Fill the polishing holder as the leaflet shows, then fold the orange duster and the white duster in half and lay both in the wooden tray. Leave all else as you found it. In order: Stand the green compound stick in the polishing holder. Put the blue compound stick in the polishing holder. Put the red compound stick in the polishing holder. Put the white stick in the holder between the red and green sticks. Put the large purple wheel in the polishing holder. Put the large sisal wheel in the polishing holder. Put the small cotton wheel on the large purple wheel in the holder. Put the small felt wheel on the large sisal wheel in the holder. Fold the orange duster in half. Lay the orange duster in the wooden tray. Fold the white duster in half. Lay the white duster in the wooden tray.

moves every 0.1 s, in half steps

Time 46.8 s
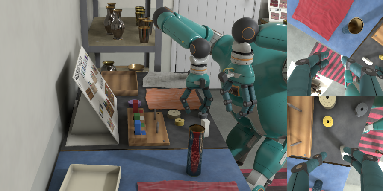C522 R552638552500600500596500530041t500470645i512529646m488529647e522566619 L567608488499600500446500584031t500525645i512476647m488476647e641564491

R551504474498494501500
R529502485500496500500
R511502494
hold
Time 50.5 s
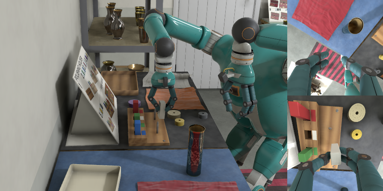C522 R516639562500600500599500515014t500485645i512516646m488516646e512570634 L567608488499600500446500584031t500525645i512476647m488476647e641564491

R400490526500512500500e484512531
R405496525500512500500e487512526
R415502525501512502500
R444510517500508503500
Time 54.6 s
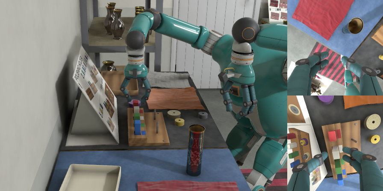C522 R494635575503600500600497491038t500472645i512527647m488527647e508571648 L567608488499600500446500584031t500525645i512476647m488476647e641564491

R495490558501528502500t500496500
R495502558501528502500t500494500i500506500m500505500
R497508557500528500500e501492556
R496510549500524500500t500496500i500504500m500504500
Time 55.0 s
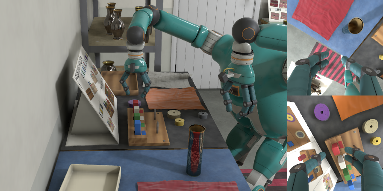C522 R493635587502600499595498470049t500466645i512532647m488532647e507569660 L567608488499600500446500584031t500525645i512476647m488476647e641564491

R499510537500518500500
R498512530500516500500t500497500i500503500m500504500
R497512531501516502500
R497514538503520500500t500495500i500505500m500505500
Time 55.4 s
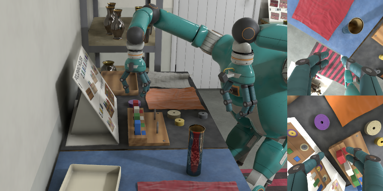C522 R493637595501600499591499458055t500463645i512535647m488536647e508570668 L567608488499600500446500584031t500525645i512476647m488476647e641564491

R498518548500524500500
R497524557500528500500t500495500i500506500m500505500
R496526559500528500500i500504500
R495528558501528502500t500495500i500505500m500505500e511504548
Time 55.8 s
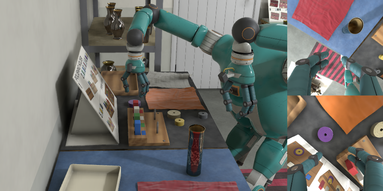C522 R492642607501600499581499441065t500458645i512541647m488541647e509572679 L567608488499600500446500584031t500525645i512476647m488476647e641564491

R497532557501528502500i500504500
R498532545500524500500t500496500i500504500m500504500
R498530532502516499500
R498520517500508500500
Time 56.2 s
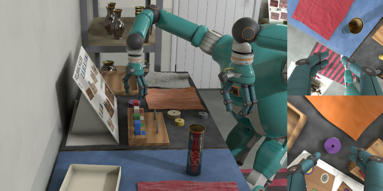C522 R491649617500600500569500428073t500454645i512545647m488545647e510574687 L567608488499600500446500584031t500525645i512476647m488476647e641564491

R498510504
hold
hold
hold
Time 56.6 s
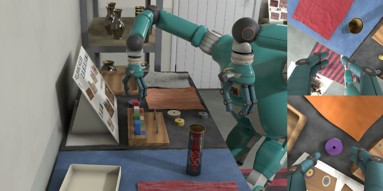C522 R491650617500600500568500427074t500454645i512545647m488545647e510574687 L567608488499600500446500584031t500525645i512476647m488476647e641564491

R501510502502514499500
R501522504500526500500t500501500
R500534503500524500500t500505500i500497500m500497500
R500540503500516500500t500503500
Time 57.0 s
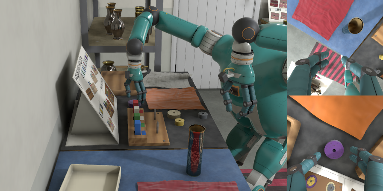C522 R491655618500600500557500418071t500456645i512544647m488544647e510575687 L567608488499600500446500584031t500525645i512476647m488476647e641564491

R498540501500508500500t500506500i500495500m500495500
R500532500t500515498i500488499m500488499
R500518500t500499500i500499500m500499500
Rt500500501i500497500m500497500
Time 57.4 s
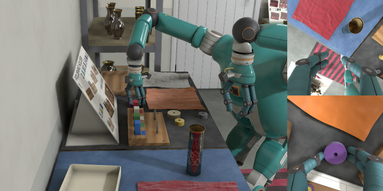C522 R492660617500600499555499416059t500463645i512539646m488539646e509577686 L568608488499600500446500584031t500525645i512476647m488476647e641564491

Rt500496501i500490500m500490500
Rt500508499i500494500m500494500
Rt500522495i500485498m500485498
Rt500534489i500476494m500476494
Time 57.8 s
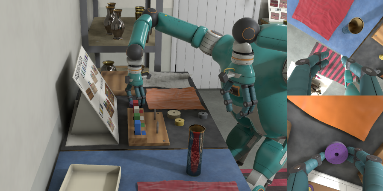C522 R492660617500600499555499416047t500471644i512536646m488534646e509578686 L567608488499600500446500584031t500525645i512476647m488476647e641564491

Rt500532488i500472493m500473493
Rt500530488i500468491m500473492
Ri500468492m500473493
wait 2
R497494505e503488497
R500478503
